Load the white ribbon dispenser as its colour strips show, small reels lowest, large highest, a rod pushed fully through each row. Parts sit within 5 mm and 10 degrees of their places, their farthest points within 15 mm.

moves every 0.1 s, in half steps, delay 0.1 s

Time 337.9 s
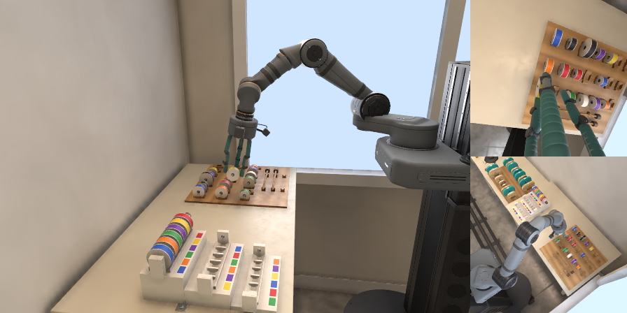C519 R496607526480598504426482565056e562507528

R495494393
R495494393498500496500
R495494393498500496500
R494494394498500496500
R496496395
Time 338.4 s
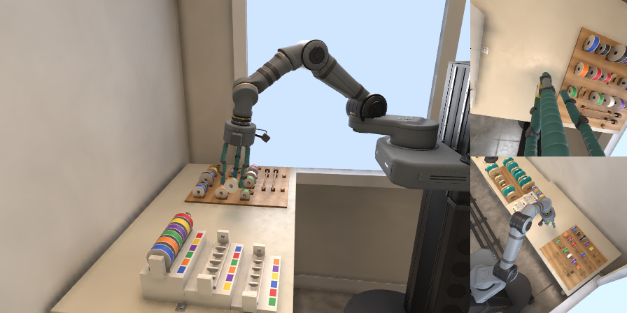C519 R494605500484599503426486565056e558508514

R497496401499500498500
R496496410499500498500
R497498427499500498500e489522455
R496498441
R500498459
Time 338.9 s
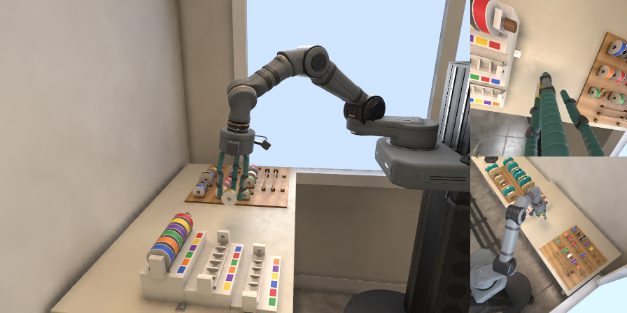C519 R493605475486599503426488566056e554513496

R499498472
R499500487
hold
hold
hold
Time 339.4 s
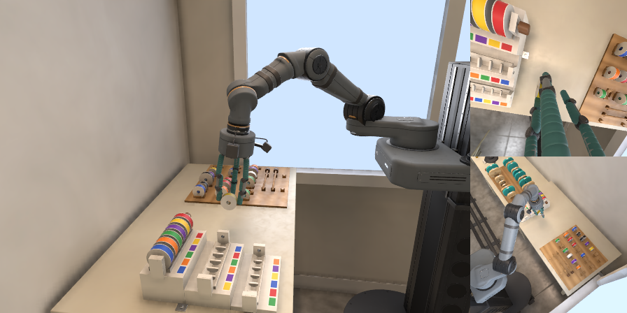C519 R493604471486599502425488566056e554513493

B500501500
B500507500
B500518500
R500502496502500499500 B500532500
R499502494 B500544500
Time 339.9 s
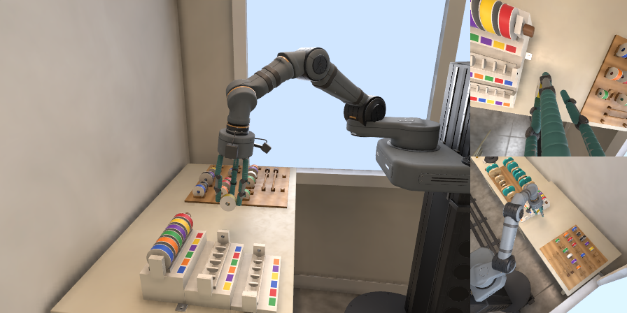C519 R492604464486599502425488566056e552513486

B500553500
B500558500
B500562500
B500563500
B500560500
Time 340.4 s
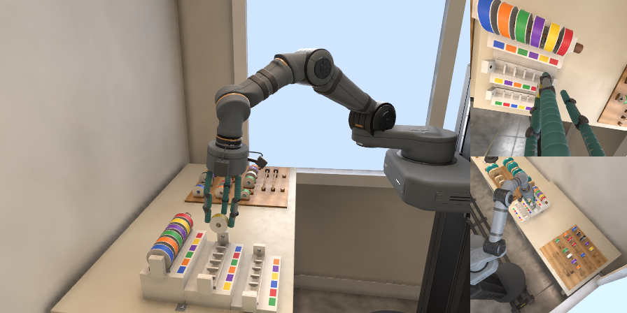C519 R486604433486599503425488565056e546513455

B500554500
B500547500
B500537500
B500525500
B500512500
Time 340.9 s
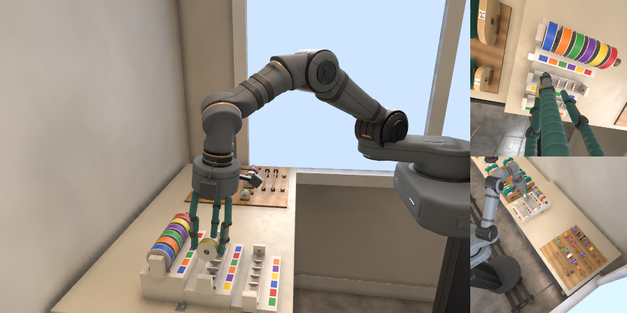C519 R481605409486599503425487565056e542514431

hold
hold
hold
hold
hold
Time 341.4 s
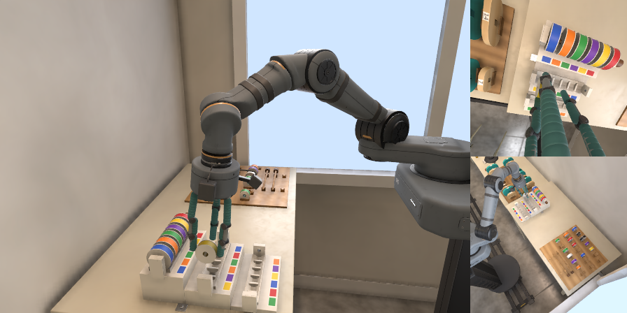C519 R481604409486599503425488565056e542513431

hold
hold
hold
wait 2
R499518498
R498536496
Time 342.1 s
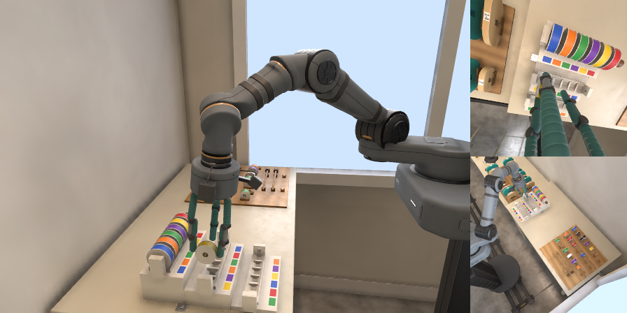C519 R481605409486599503425488565056e542514431

R497542497
R497538499
R500530500
R502522499
R500514500
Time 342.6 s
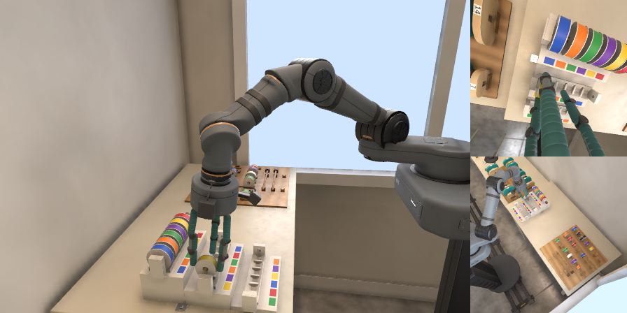C519 R481614408486599503425488566056e540518430

R500510500
R500512500
R500514500
R500514500
R500512500
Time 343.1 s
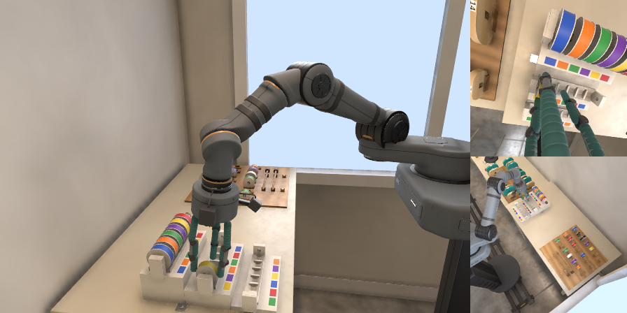C519 R481618408486599503425488565056e539521429

R500508500
hold
hold
R500500500500500500510
hold
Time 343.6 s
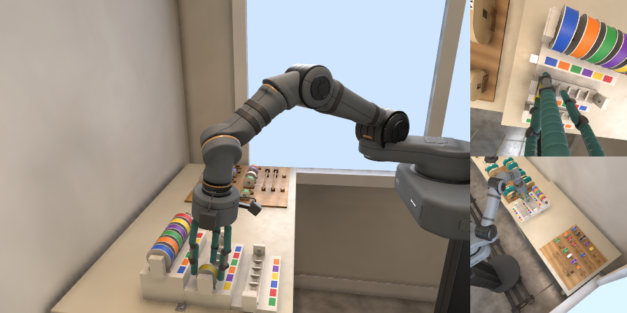C519 R481620408486599503425488565056e539521429

hold
hold
R500496500
R504478498
R506458504
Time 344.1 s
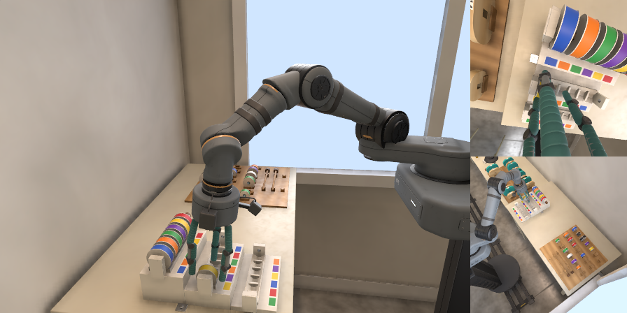C519 R481619408486599503425488566066e539520430

R509458527
R513470555502502499500
R517484584504502498500
R519492601506500498500
R521498609507500497500
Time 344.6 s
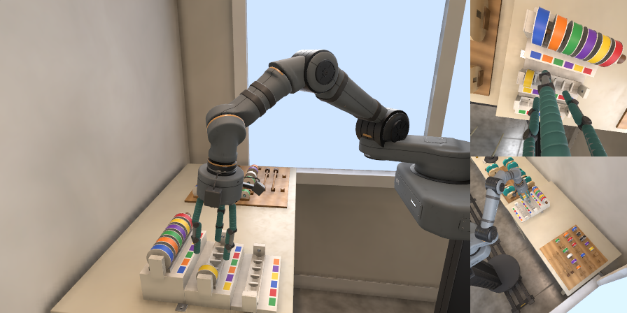C519 R484611422486599505426486566066e544512440

R521500609507502497500
R523500610510502498500
R523500610510502498500
R521500611510502498500
R521500611512502497500e513496551
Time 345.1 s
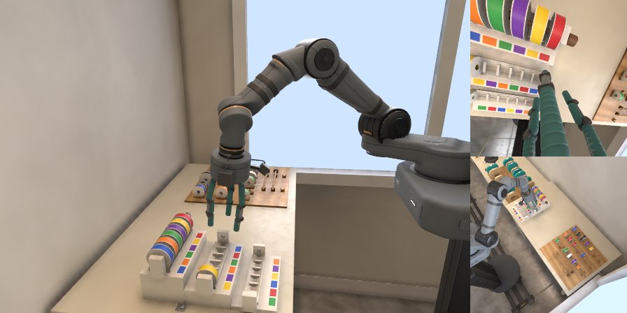C519 R491611452488598512426483565066e549507456

R521500611512502497500e513498551
R523500610512502497500e512498549
R521500609514502496500
R521500609514502496500
R521500609513502499500
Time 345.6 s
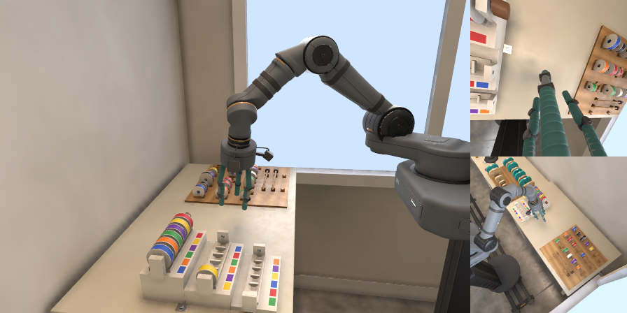C519 R497611482491597523427478564066e552506469

R523500610513502499500
R523500610514502496500
R521500609514502496500
R519500610513502499500
R521500611513502499500
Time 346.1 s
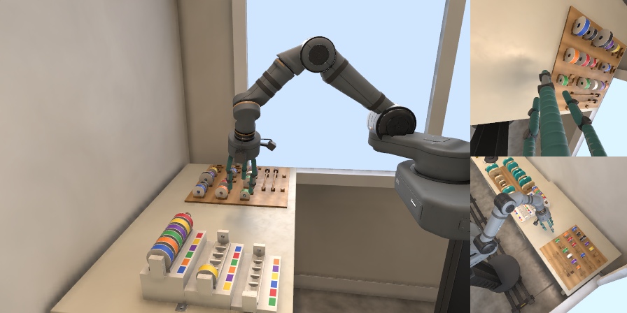C519 R503611512494594534427472563066e555507482

R521500611513502499500
R521500609512502497500
R521500609512502497500
R521500609511500500500e514520553
R521500611511500500500e517522554
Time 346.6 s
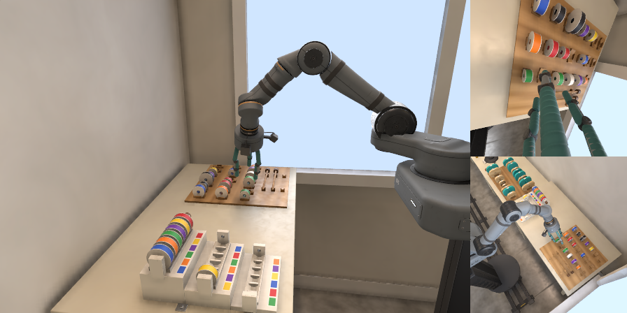C519 R510611542496590544427467561066e558510496

R522502608510502498500
R519506601508502499500
R515508591507500501500
R514508579507500501500
R512510562
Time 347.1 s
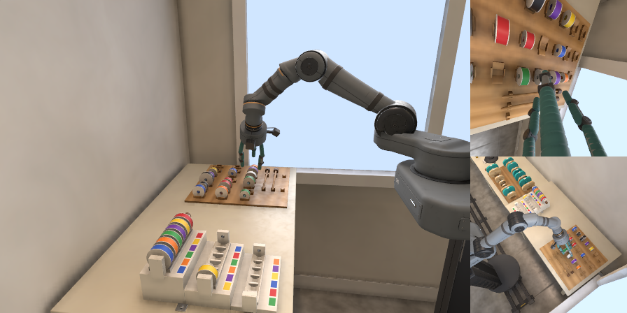C519 R516612570498586550428464559066e560517509

R505508541
R504506524
R502502510
R502502504
hold
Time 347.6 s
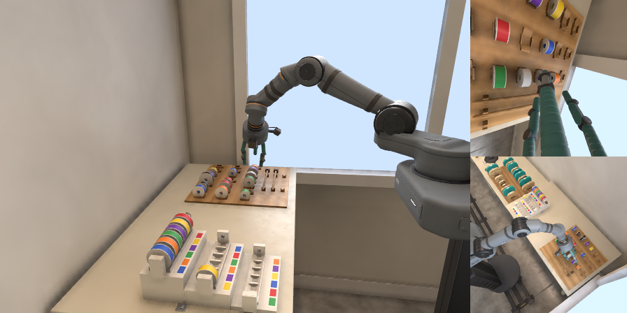C519 R517614578498586551428463558066e560520512

hold
R500500500
hold
hold
R500516511
R500534520
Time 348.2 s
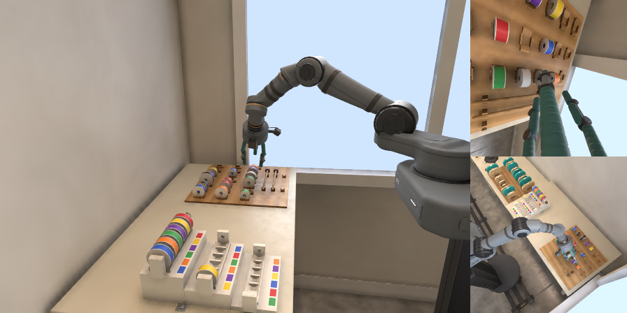C519 R517614578498586552428463558066e560520512

R499542524
R499538522
R499530518500500500500
R498522512
R499516509
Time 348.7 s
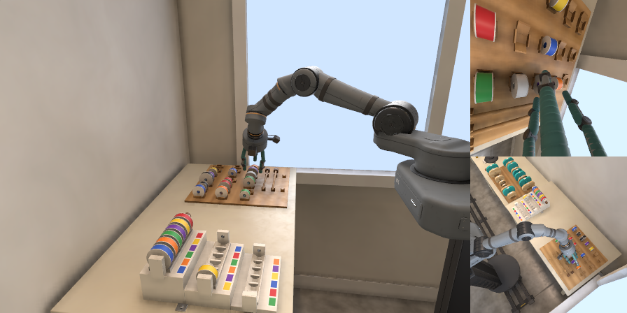C519 R517625584498586551428464559066e558529517

R499510509
R500506504
hold
hold
R500500500500500500486
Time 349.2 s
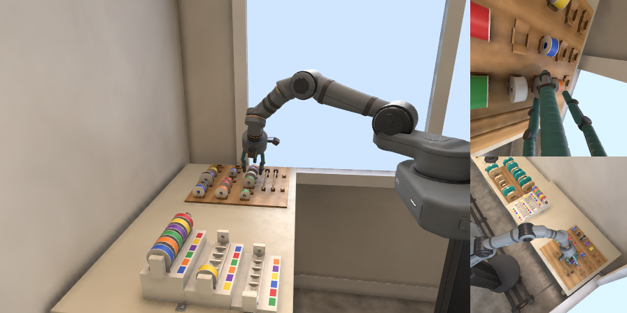C519 R517626585498586551428463559066e558530518

hold
hold
hold
hold
hold
R500500500500500500494
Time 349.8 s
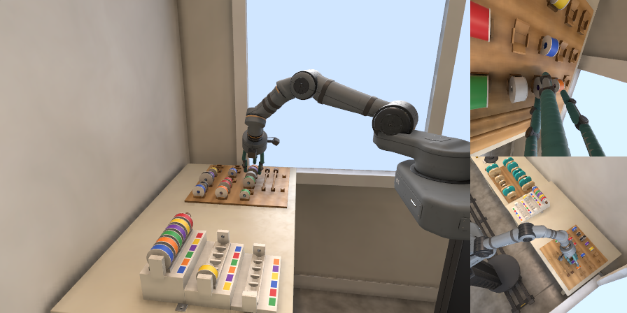C519 R517626585498586551428463559056e558531518

hold
hold
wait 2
R500478500
R500456500
R500444489
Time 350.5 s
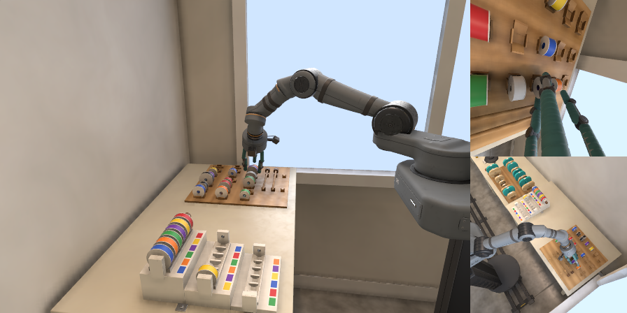C519 R517622585498586551428463558056e559527517

R498444475
R488452442
R484466411
R479480396e494468441
R479490391
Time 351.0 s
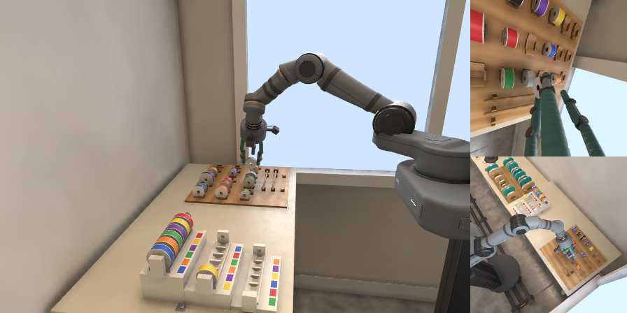C519 R514610568497586552428463558056e559516506

R482494392
R479496389
R479496389
R479496389
R479496391
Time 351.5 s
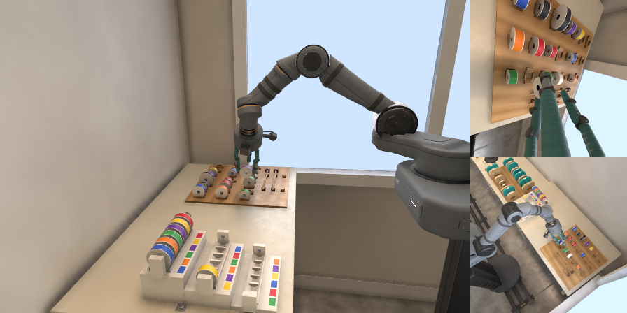C519 R508609538498586551428463558056e555510489

R479496391
R479496391
R479496391
R479496391
R479496391
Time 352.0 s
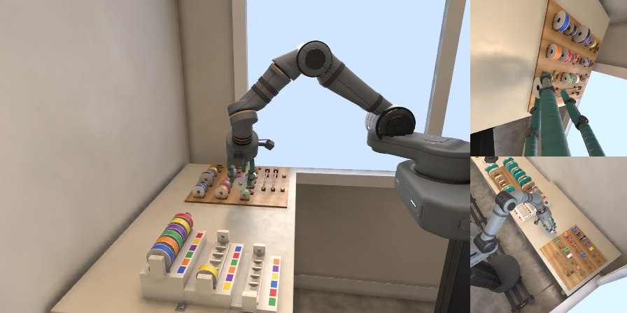C519 R502608508498586551428463559056e550509471

R478494392
R478494392502500499500e482512432
R479496391e484516433
R479496391
R480496393
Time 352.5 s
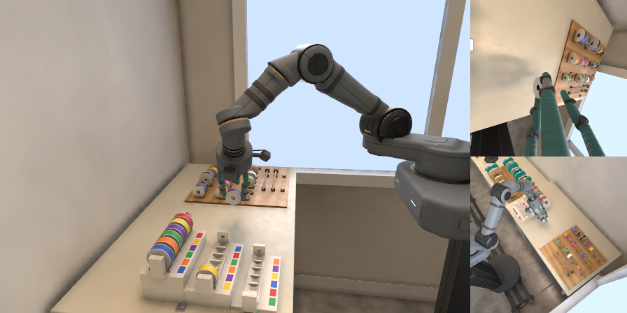C519 R495606478498586552428463558056e545511452

R480496393
R478496392
R478496392
R479496391
R479496391
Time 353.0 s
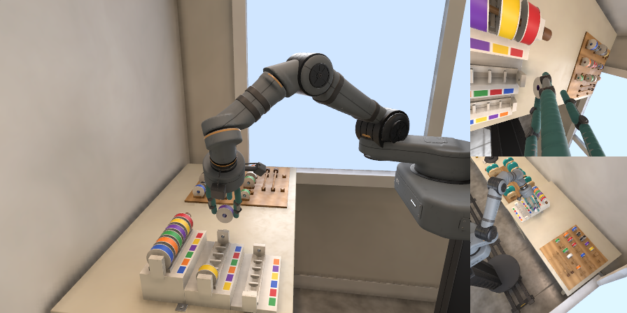C519 R489605449499586552428464559056e539517432

R478496392
R478498394
R480504398
R482512408
R484524428
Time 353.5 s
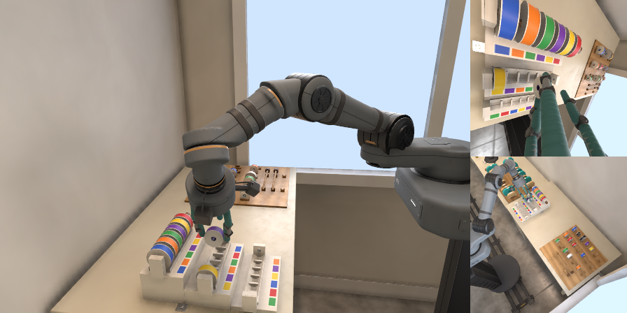C519 R484606421499586552428464559056e534527410

R490532452
R494530476
R497524493
R498514501
hold
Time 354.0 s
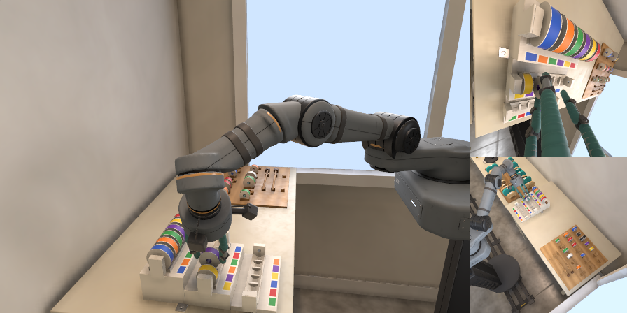C519 R482612414499586552428463558056e533535404

hold
R500500500
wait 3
R500504500
R500510500498500501500
R500512500
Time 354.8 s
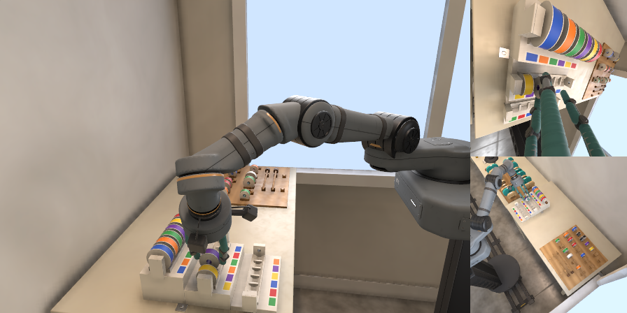C519 R482613414498586551428464558056e533535404

R502510499
R501510497
R500512500
R500514500
R500514500
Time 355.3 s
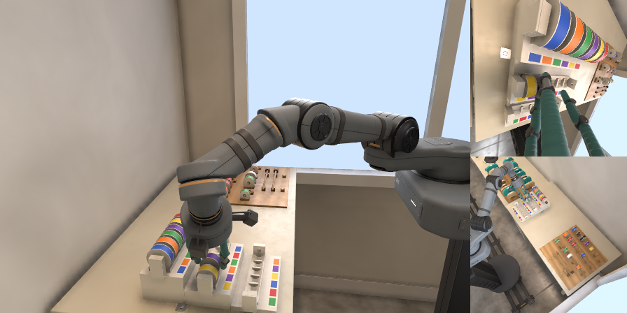C519 R482616414498586551428464559056e533536404

R500510500
hold
hold
R500500500500500500510
hold
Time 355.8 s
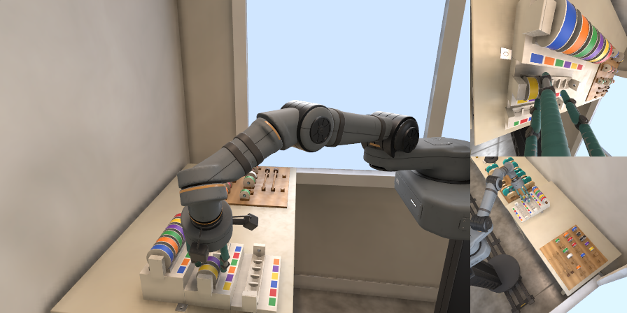C519 R482618414498586551428464559056e532537404

hold
hold
hold
hold
R500490496
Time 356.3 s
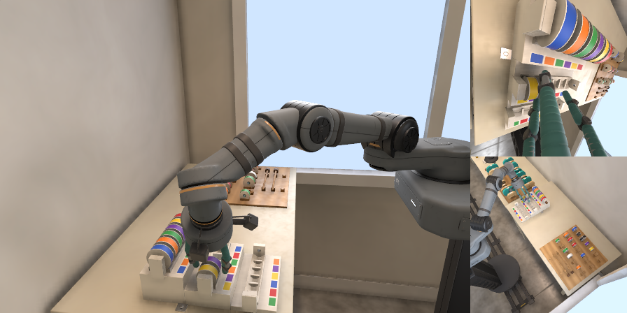C519 R482618414498586551428464559066e532537404

R500472485
R500458489e507484497
R501454508e504476509
R502464545e502466536
R502480582502500499500
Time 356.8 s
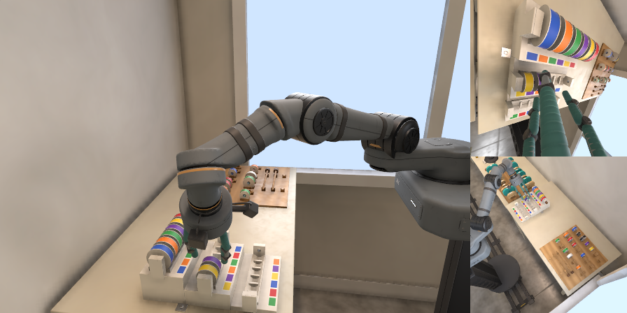C519 R482608416498586551428463559066e534531407

R501494604
R501500608502500499500
R501504608504502498500
R500504607
R501504608504500498500
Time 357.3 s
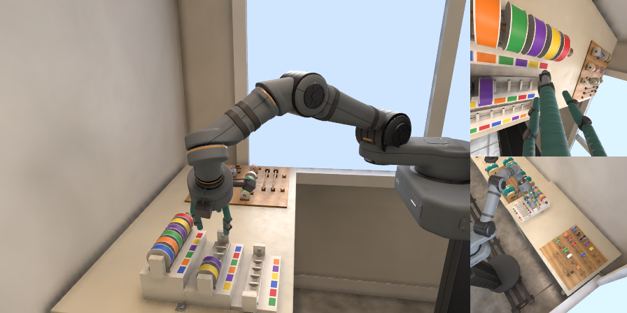C519 R483608445498585553428462558066e534523427

R503504608504500498500
R501504608
R500506607504502500500e502498566
R501506608e502500566
R500504607504500498500e502502565
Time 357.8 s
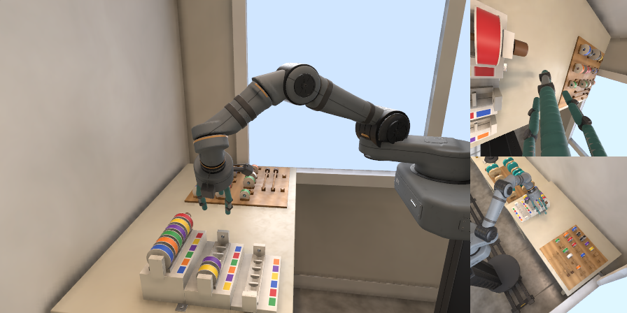C519 R484610475499583556428461557066e535521445

R501504608504500498500
R501504608504500500500
R501506608
R500506607504500498500
R500508602
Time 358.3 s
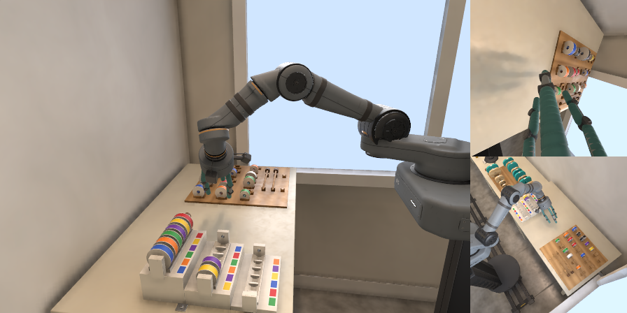C519 R484611504500581558427460556066e535522463

R500510596503500501500
R501510584
R501512569
R499510548
R498506531
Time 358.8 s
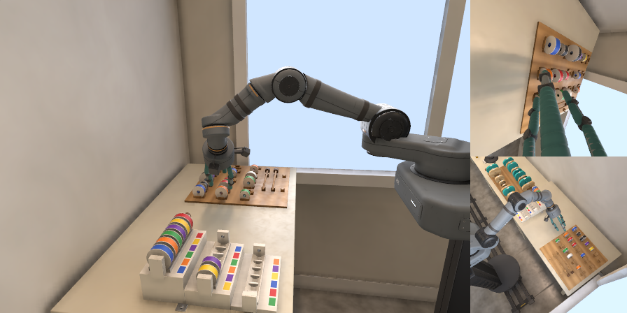C519 R485614524500581559428459556066e535525473

R501504517502500499500
R501502506
hold
hold
R500500500
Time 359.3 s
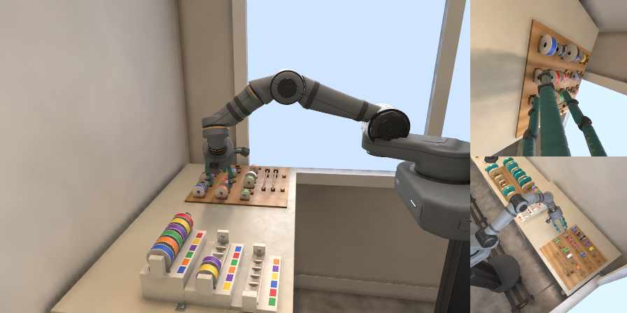C519 R485615528501580560427459555066e535526476

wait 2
R498516512
R499532522
R498540527501500502500
R498536525
R500528520
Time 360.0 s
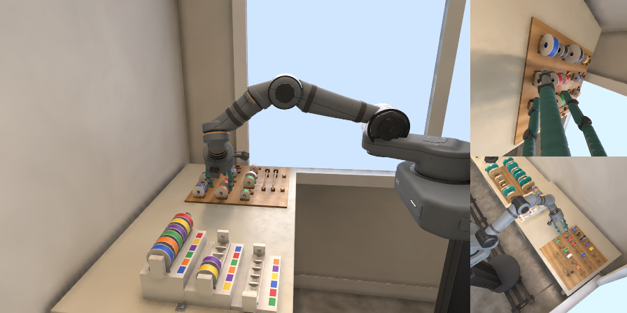C519 R485620532500580560428459555066e534531478

R500520515
R500514511
R499510509
R500506504
hold
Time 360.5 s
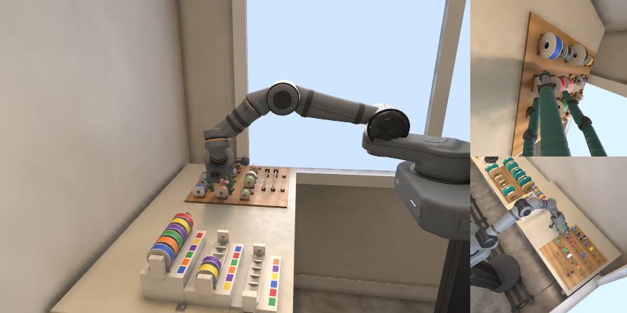C519 R485626536500580560428458555066e533535481

hold
R500500500500500500486
hold
hold
hold
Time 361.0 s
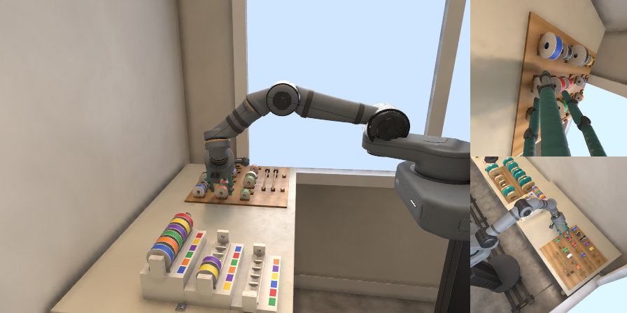C519 R485626536500580560428458555057e533535481

hold
hold
R500500500500500500494
hold
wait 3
R500478500
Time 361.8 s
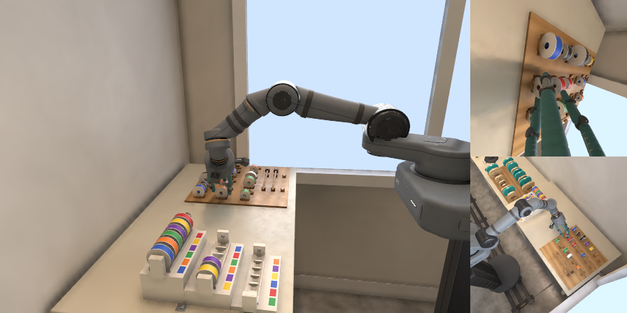C519 R485626536500580560428458555056e533535481

R501456497
R502444488
R502446473
R500456439e509470466
R499468407
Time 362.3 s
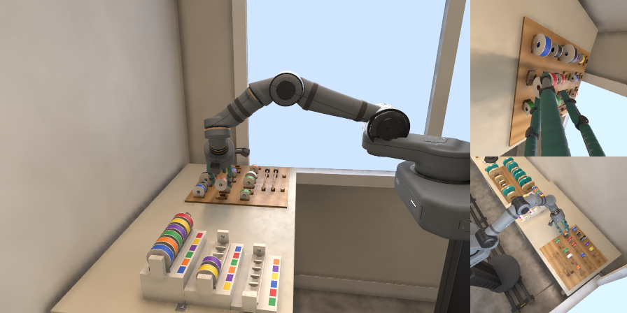C519 R485614532499580560428458555056e536526477

R500478393
R500486389
R500490389
R502492388
R502492388
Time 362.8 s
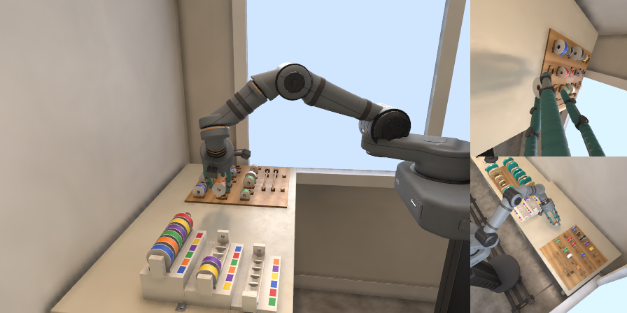C519 R484609502499580560428458555056e535521459

R500492389
R500492389
R500492389
R501492391
R501492391
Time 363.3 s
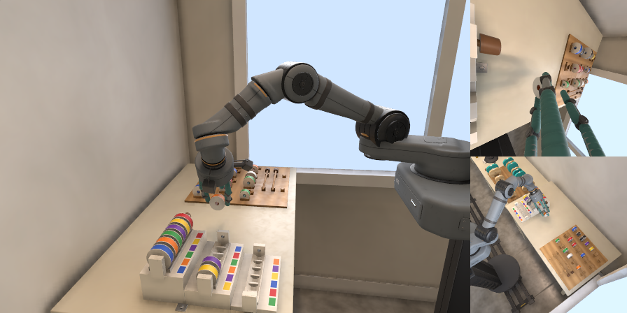C519 R484607471500580560428458555056e534521439

R501492391
R500492389e496522425
R500492389e499526426
R499494392
R499500396
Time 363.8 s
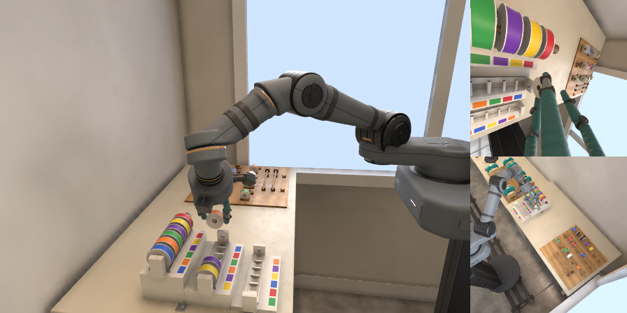C519 R484605441500580560428459555056e534526418

R500508404
R499520426
R500530450
R501532476
R499524494
